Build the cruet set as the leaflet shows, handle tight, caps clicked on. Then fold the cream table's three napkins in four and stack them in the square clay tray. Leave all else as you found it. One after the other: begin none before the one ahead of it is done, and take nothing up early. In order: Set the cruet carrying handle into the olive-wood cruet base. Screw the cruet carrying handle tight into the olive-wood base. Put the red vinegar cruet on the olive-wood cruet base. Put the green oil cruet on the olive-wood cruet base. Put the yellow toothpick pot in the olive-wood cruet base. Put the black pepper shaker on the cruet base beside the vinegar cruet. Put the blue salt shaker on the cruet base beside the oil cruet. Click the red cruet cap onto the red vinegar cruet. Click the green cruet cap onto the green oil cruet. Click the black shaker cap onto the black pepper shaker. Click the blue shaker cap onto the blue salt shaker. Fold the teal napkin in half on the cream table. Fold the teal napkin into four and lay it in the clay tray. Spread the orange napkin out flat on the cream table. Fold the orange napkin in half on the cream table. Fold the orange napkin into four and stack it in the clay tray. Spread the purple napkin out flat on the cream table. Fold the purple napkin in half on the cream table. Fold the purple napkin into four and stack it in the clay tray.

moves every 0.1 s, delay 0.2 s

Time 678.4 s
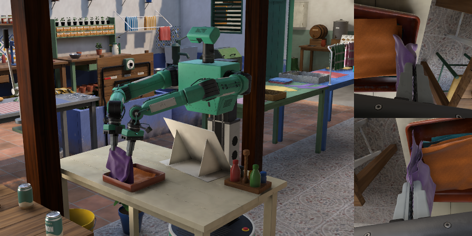C514 R422683805497597475565521573003e422629912 L443683786480597489435478427004e543605809

R510509511 L511510511
R511511512499500501500 L512511512499500501500
R512512513 L512511513
R513513514 L513512514
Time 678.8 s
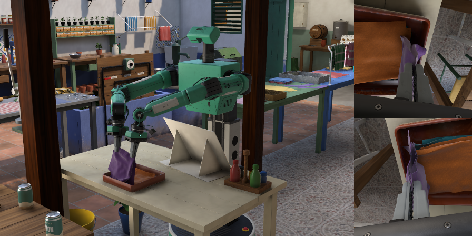C514 R426687809496597474565522573003e419632916 L447687790480597488435478427004e546603807

R512512513 L513513513
R508508509 L508509509
hold
hold
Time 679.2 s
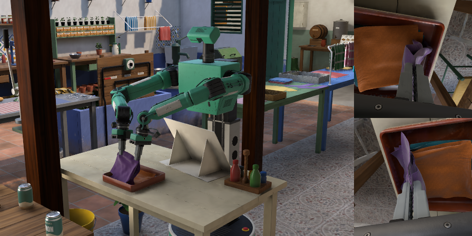C514 R430692814496596474565523573003e417635920 L452692795479597487435477428004e550604805

hold
R501499501499500501500
hold
hold
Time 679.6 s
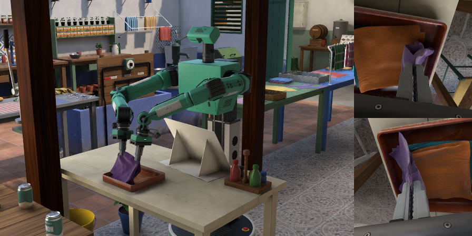C514 R431692814496596474565523573003e417636921 L452693795479597488435477428004e550604805

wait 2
L502499501
L502498501
R499495499 L500494499
R497489497501500500500 L497489497
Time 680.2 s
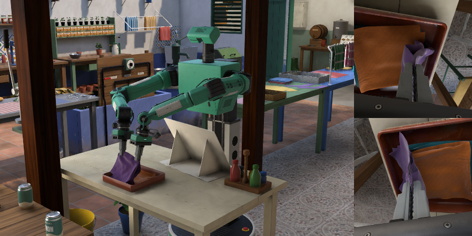C514 R431693814495596473565524572003e417636921 L452693795479597488435477428004e550604805

R493483492 L493483493e492498504
R490479488 L489478488e488497506
R487478485 L486476485500500499500e486500508
R485478484501500500500 L484478483501500499500e483503510
